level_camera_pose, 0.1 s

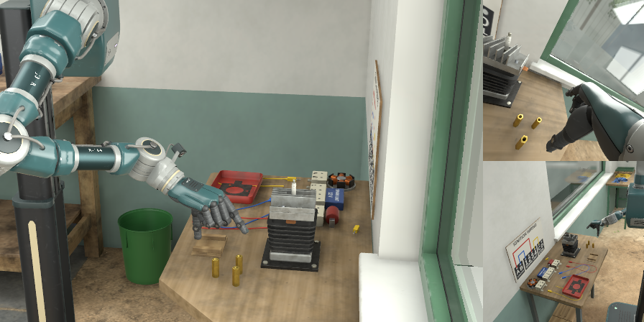R -43 692 1392, 33 94 -5, 85 -32 -42, 72, tips 15 -12 123, 15 106 124, 6 44 74, -10 40 66, -21 39 60. Base. Camera 829, 0 36 93, 100 0 0
R489673598533594495585468458072t500500500i500500500m500500500r500500500l500500500 B500500500

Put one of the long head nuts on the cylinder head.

R485675594528596492584472453071
